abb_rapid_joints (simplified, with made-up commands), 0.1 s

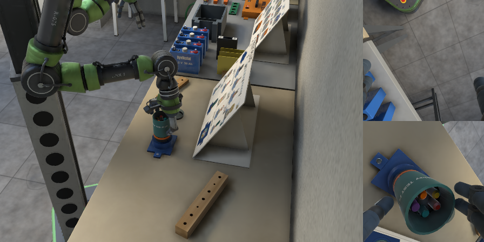R joints 3 -31 123 -15 -87 -111, 257 -203 959, -13 39 -91, -29 86 41, 77, tips 0 -48 145, 12 47 147, -12 47 147. L joints 31 -16 126 -42 -105 -104, 272 420 1042, 0 0 -100, -51 86 0, 126, tips 0 75 145, 12 -74 147, -12 -74 147. Torso joints 813. Base. Camera 35 -1206 1802, 22 74 -64, 96 -28 0
T_ROB_R: MoveAbsJ [2.6,-30.7,123.5,-14.5,-86.8,-111.2], v10, fine, tool0;
T_ROB_R: g_MoveTo 77.4;
T_ROB_R: Set_thumb [0.0,-47.5,145.3];
T_ROB_R: Set_index [11.5,47.2,147.1];
T_ROB_R: Set_middle [-11.5,46.8,146.9];
T_ROB_L: MoveAbsJ [31.4,-16.3,126.2,-41.6,-104.6,-103.9], v10, fine, tool0;
T_ROB_L: g_MoveTo 126.1;
T_ROB_L: Set_thumb [0.0,75.2,145.4];
T_ROB_L: Set_index [11.5,-74.1,146.5];
T_ROB_L: Set_middle [-11.5,-74.1,146.5];
Set_torso [813.0];
Set_base [0.0,0.0,0.0];

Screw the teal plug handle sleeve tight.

T_ROB_R: MoveAbsJ [-0.8,-28.4,122.2,-9.4,-80.8,-143.2], v300, fine, tool0;
T_ROB_R: g_MoveTo 77.9;
T_ROB_R: Set_thumb [0.0,-47.6,145.3];
T_ROB_R: Set_index [11.5,47.1,147.0];
T_ROB_R: Set_middle [-11.5,46.5,146.9];
Set_base [0.2,0.0,0.0];
